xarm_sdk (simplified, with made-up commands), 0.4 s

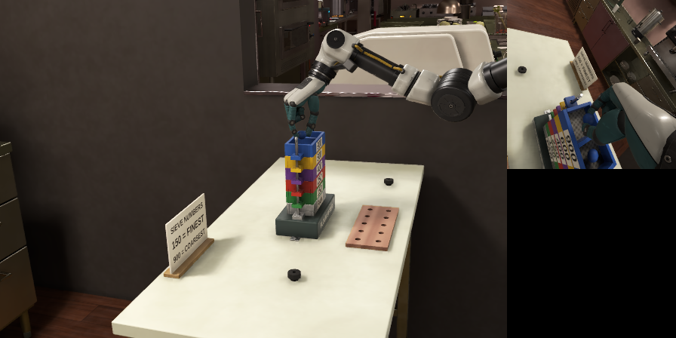R 598 -428 1018, 1 2 -100, 87 49 2, 8, tips 15 32 124, 16 64 125, 6 45 62, -10 43 56, -22 42 51. Base. Camera 530 973 1375, 13 -94 -31, -99 -12 -5
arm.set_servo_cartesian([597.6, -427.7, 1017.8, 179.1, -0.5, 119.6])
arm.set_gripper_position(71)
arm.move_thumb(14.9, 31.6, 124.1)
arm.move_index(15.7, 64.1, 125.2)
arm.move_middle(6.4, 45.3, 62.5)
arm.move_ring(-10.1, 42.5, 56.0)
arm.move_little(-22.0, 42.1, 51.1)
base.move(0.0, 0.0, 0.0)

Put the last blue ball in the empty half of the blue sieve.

arm.set_servo_cartesian([599.9, -430.1, 986.5, 178.9, 0.0, 119.4])
arm.set_gripper_position(0)
arm.move_thumb(15.8, 41.5, 121.4)
arm.move_index(17.0, 53.8, 122.3)
arm.move_middle(6.4, 44.8, 62.8)
arm.move_ring(-10.2, 42.7, 55.6)
arm.move_little(-21.6, 42.1, 51.3)
base.move(0.1, 0.1, 0.0)
